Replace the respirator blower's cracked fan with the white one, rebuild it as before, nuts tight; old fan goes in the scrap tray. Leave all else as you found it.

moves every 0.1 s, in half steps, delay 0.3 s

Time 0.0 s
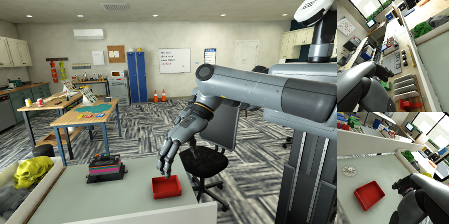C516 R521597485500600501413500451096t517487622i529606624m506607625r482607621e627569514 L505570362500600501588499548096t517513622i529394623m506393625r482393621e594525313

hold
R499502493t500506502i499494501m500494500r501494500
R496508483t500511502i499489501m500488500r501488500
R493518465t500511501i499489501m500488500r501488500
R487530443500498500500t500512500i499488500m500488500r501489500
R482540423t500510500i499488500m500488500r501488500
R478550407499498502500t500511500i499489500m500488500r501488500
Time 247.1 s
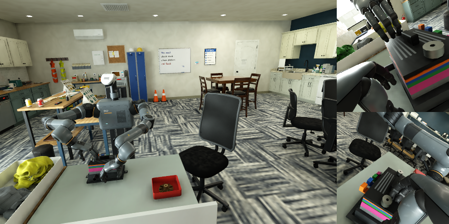C516 R372639489504599510599495512051t517513624i527581624m506581624r484581621e290598545 L411664475493599516599505513052t517487623i527419625m506419625r484419621e459607552

R500500500 L499498508
L500500506
L500500506
L500500506
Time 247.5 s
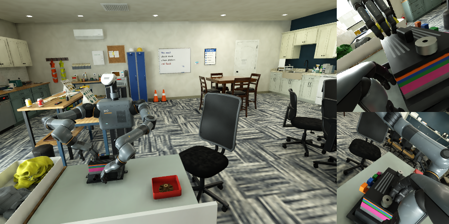C516 R372639489504599510599495512051t517513624i527581624m506581624r484581621e290598545 L411666477493599515599505513052t517487623i527419625m506419625r484419621e463609553

L500500506
L499500508i500499500
L497500507
L498498506
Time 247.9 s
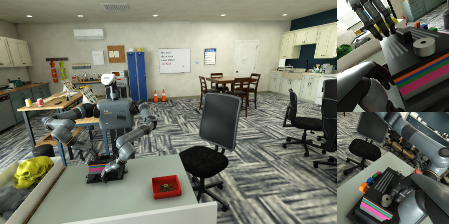C516 R372639489504599510599495512051t517513624i527581624m506581624r484581621e290598545 L410666478493599515599505513052t517487623i527420625m506419625r484419621e464609554

hold
hold
Li500498501
L498498504
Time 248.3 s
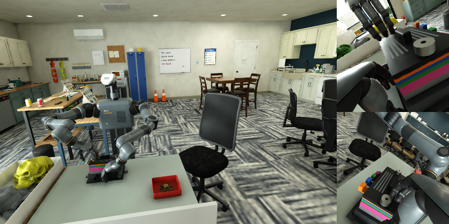C516 R373639489504599510599495512051t517513624i527581624m506581624r484581621e290598545 L410666479493599515599505513051t517488624i527420624m506419625r484419621e466609555

L498500506
L498500506i500497500
hold
L498498506
hold
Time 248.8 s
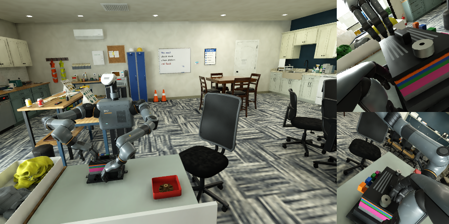C516 R373639489504599510599495512051t517513624i527581624m506581624r484581621e290598545 L410666479493599515599505513052t517488624i527419625m506419625r484419621e466609555

Li500499499
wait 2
L500496496
L501494487
L502482484
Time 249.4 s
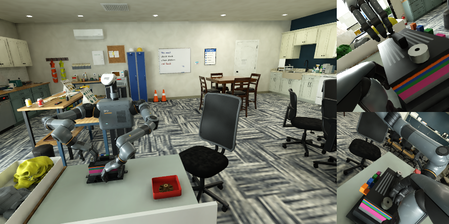C516 R372639489504599510599495512051t517513624i527581624m506581624r484581621e290598545 L410666480493599515599505514052t517488624i527419624m506419625r484419621e467609555

L502468484i500501500
L505444489
R502500501 L506424496e510460498
L506416500
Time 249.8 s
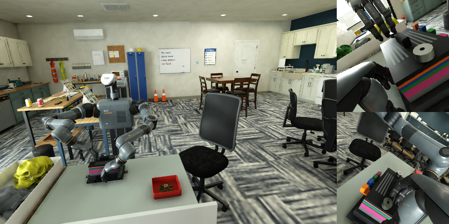C516 R372639489504599510599495512051t517513624i527581624m506581624r484581621e290598545 L410664477493599515599505513053t517488624i527418624m506419625r484419621e463608553

L505420504
L507444525498500499500
L510468550496500500500
L516484567494500500500
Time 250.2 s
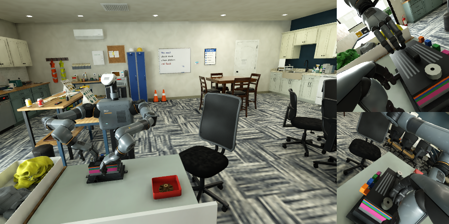C516 R373639489504599510599495512051t517513624i527581624m506581624r484581621e291598545 L412649476493599515599505513052t517488624i527418624m506419625r484419621e464601553

L515490573494500500500e579498550
R502504501 L512496570496500500500e568492550
R502508501 L508504560496500500500e552500543
R502512501 L503512534e527504524
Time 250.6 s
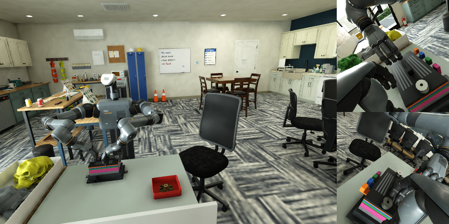C516 R373639489504599510599495512051t517513624i527581624m506581624r484581621e291598545 L414641485494599512599504513052t517488624i527419624m506419625r484419621e478599559

R504510502 L501516509
R502508501499500502500 L498512499
hold
hold
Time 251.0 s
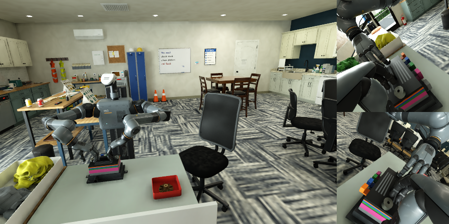C516 R373640489504599510599495512051t517513624i527581624m506581624r484581621e291598545 L416641497494600508599505513052t517488624i527419624m506419625r484419621e489599568

hold
L500500500
R500500504
R498502525501500498500 L500502494500502500500
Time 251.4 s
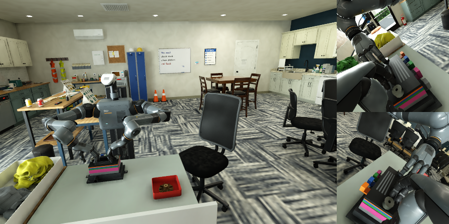C516 R373642489503600509599495512051t517513624i527581624m506581624r484581621e291598545 L416643497494599508599505513052t517488624i527419624m506419625r484419621e489599568

R494504547 L502502490
R489504558e459492531 L505502489
R486502555e464486529 L508502490
R478500532 L519502495
